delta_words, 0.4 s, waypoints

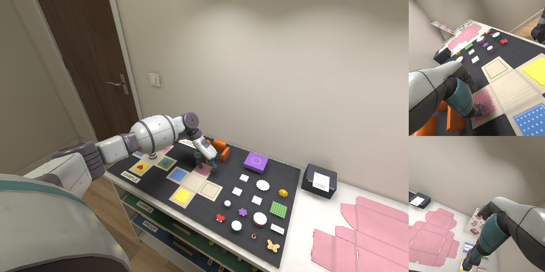R 695 189 65, 0 100 0, 63 0 77, 119, tips 21 -14 152, 30 130 154, 6 130 155. L 10 688 647, -1 100 0, -87 -1 50, 26, tips 21 -26 153, 22 -90 155, 9 -54 93. Base. Head 39 37. Camera 723, 0 60 80, 100 0 0

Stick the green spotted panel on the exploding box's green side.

R up 1t500500500 L right 17 up 17 near 13 tipaway 0 close 1t500499500i500500500m500500500 B499500500 E497500
